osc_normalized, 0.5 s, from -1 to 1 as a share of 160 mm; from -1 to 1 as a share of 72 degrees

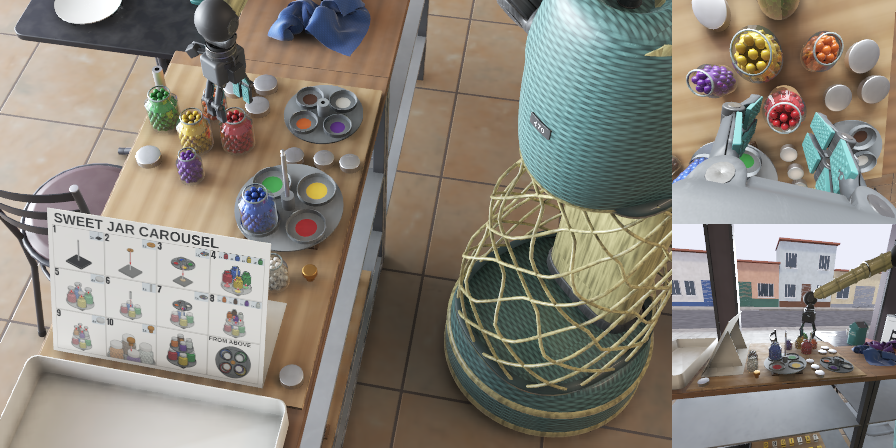R 650 -482 943, 1 0 -100, -95 -31 -1, 65. Base. Camera 1120 879 2388, -28 -53 -80, -87 50 -3

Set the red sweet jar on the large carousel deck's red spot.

[-0.013, 0.017, -0.203, 0.000, 0.000, 0.000, -0.16, 0.000, 0.000, 0.000]
